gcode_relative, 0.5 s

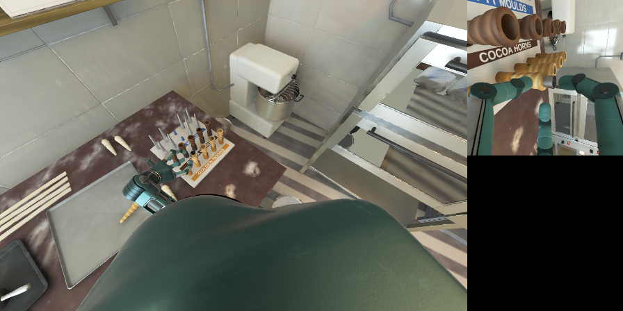R 491 0 921, 40 -84 -37, -42 -52 74, 41, tips 0 -28 152, 26 15 152, -25 14 152. Base. Camera 89 -32 1534, 44 -24 -86, -48 -88 0

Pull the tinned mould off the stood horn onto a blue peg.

G91 G1 X1.2 Y-15.9 Z9.6 A8.3 B-14.5 C-7.9 S42.2
M100 (thumb) 0.0 -0.5 0.8
M100 (index) -0.5 0.1 0.8
M100 (middle) -0.4 0.0 0.8
